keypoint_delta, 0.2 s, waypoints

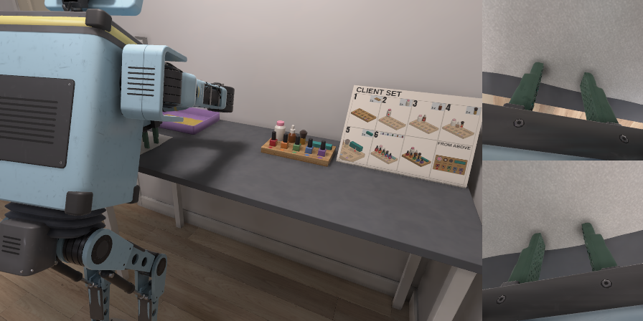R -371 497 1138, 0 100 0, 43 0 90, 46. L -562 497 1231, 1 100 0, -44 1 -90, 46. Base. Camera 1314, 0 45 89, 100 -1 0

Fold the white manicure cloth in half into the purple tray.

R500503500 L500502500 B500500500
